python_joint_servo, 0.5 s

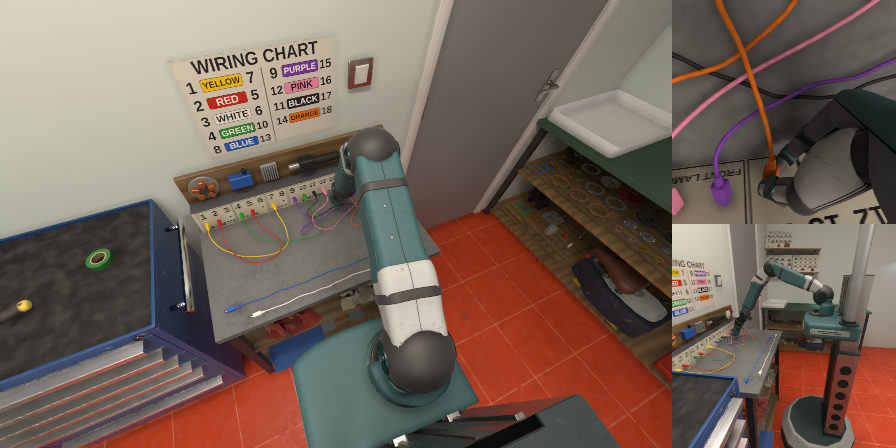R joints 7 60 91 -10 -142, 730 -120 46, 82 -48 -31, -4 50 -87, 0, tips 16 36 124, 16 58 126, 6 45 63. Torso joints 705. Base. Camera 10 150 828, 57 -19 -80, -32 -95 0
arm.servo_j([0.129, 1.042, 1.585, -0.173, -2.485])
arm.gripper.move(0.000)
arm.move_thumb(0.016, 0.036, 0.124)
arm.move_index(0.016, 0.058, 0.126)
arm.move_middle(0.006, 0.045, 0.063)
torso.move(0.705)
base.move(0.000, 0.000, 0.000)

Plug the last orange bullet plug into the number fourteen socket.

arm.servo_j([0.129, 1.045, 1.570, -0.172, -2.499])
arm.move_thumb(0.018, 0.067, 0.109)
arm.move_index(0.022, 0.026, 0.109)
arm.move_middle(0.006, 0.045, 0.064)
